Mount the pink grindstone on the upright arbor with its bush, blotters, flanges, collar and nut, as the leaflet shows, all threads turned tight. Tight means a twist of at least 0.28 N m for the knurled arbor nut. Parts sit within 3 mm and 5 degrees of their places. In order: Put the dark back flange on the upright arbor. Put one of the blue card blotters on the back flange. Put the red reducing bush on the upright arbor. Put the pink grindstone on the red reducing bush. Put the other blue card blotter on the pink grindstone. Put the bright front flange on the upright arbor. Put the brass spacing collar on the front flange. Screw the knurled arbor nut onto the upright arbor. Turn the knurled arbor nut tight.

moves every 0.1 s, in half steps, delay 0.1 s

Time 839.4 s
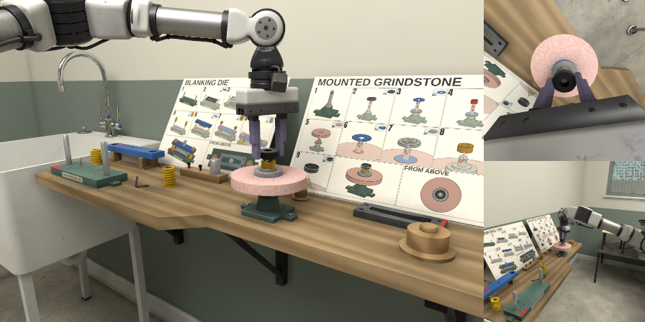C513 R516539423500600500404500471040e426471425

R499500498502622499500
R499500498502620499500
R499500498502620499500
R500500500500622500500
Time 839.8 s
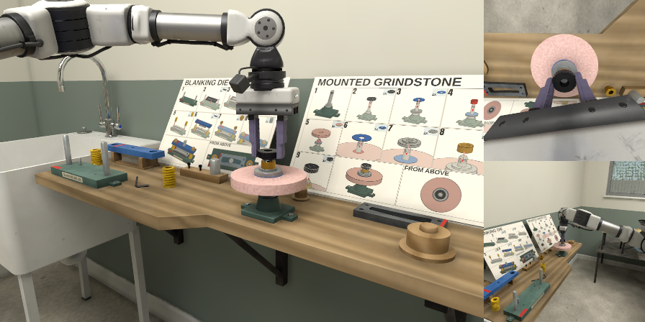C513 R516539423500600500414500551040e425475426

R500500500500622500500
R500500500500622500500
R500500500502620499500
R500500500502620499500
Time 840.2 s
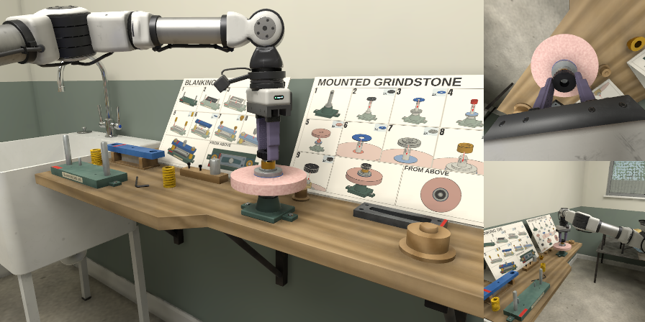C513 R516539423500600500481500598040e425478427

R500500500503620501500
R500500500503620501500
R500500500502620499500
R498500501502622499500
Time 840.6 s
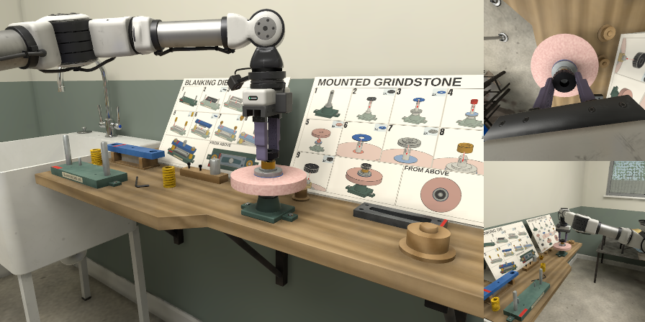C513 R516539423500600499560501580040e426481427

R498500501504622498500
R497500499504620498500
R499500498502620499500
R497500499502620499500
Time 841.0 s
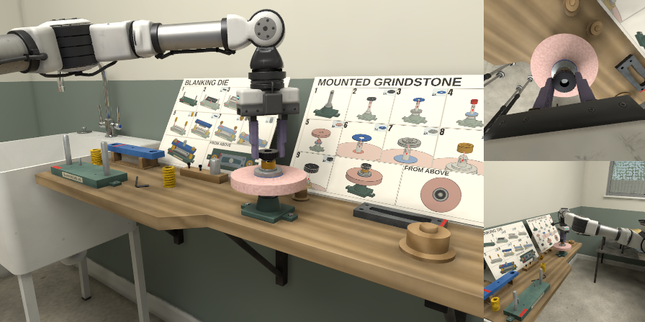C513 R516539423500600500600500509040e426483428

R497500499502620499500
R497500499502620499500
R497500499500620500500
R497500499501622502500
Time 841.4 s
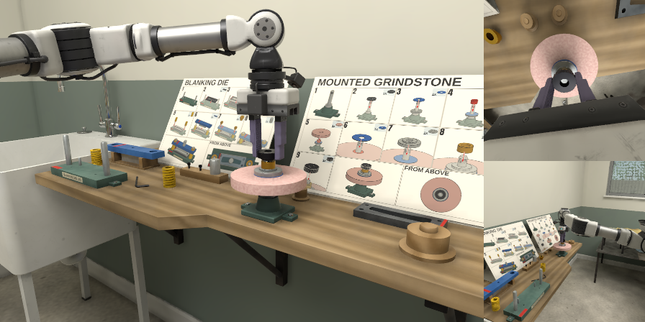C513 R516539423500600500581500441040e425485428

R497500499503614501511
R497500499500574500500
R498500501500530500500
hold
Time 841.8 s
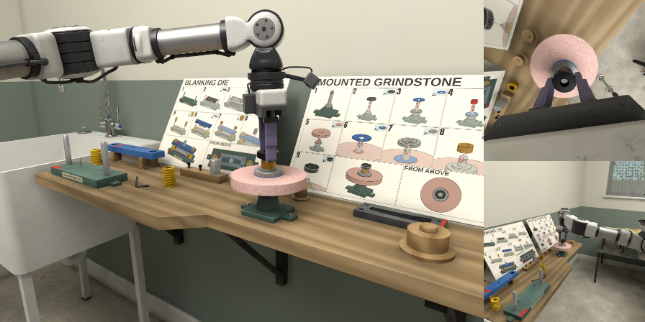C513 R516539423501600500514500401040e425486428

R498500501501500502500
hold
hold
hold
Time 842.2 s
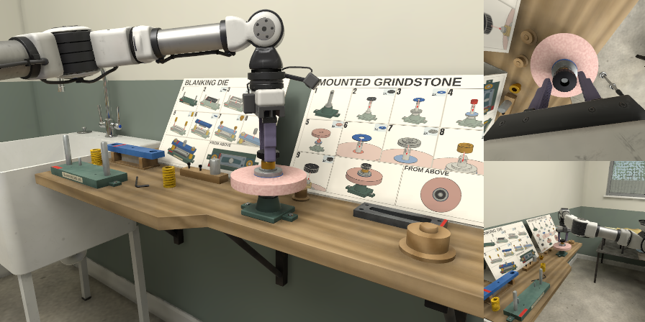C513 R516539423500600500508500400051e426486428

R500498500500454500500
R500500500499408498500
R499500498497382499500
R500500500498380501500
